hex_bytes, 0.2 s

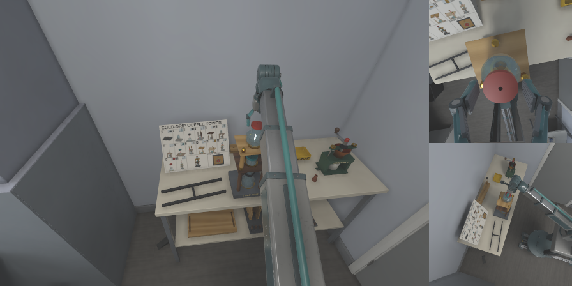R 192 477 707, 0 99 10, 100 0 -6, 70. Camera 921, 0 64 77, 100 0 0

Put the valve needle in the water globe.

81B80674580080080044A
